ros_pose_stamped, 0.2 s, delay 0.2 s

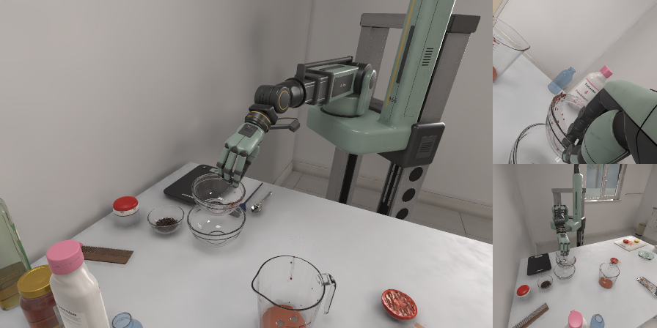R 594 361 151, 30 9 -95, 68 68 28, 0, tips 15 39 124, 22 53 125, 4 51 125, -13 54 120. Camera 780 931 499, -31 -84 -45, -94 33 4
pose: {position: {x: 0.5943, y: 0.3611, z: 0.1513}, orientation: {x: 0.388, y: 0.908, z: 0.103, w: 0.123}}
gripper: {position: 0.0000}
thumb: {thumb_x: 0.0153, thumb_y: 0.0392, thumb_z: 0.1243}
index: {index_x: 0.0215, index_y: 0.0527, index_z: 0.1249}
middle: {middle_x: 0.0040, middle_y: 0.0509, middle_z: 0.1251}
ring: {ring_x: -0.0126, ring_y: 0.0542, ring_z: 0.1199}

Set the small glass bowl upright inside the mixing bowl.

pose: {position: {x: 0.5965, y: 0.3452, z: 0.1461}, orientation: {x: 0.406, y: 0.902, z: 0.118, w: 0.088}}
thumb: {thumb_x: 0.0112, thumb_y: 0.0738, thumb_z: 0.1056}
index: {index_x: 0.0189, index_y: 0.0326, index_z: 0.1147}
middle: {middle_x: 0.0047, middle_y: 0.0420, middle_z: 0.1203}
ring: {ring_x: -0.0116, ring_y: 0.0468, ring_z: 0.1163}
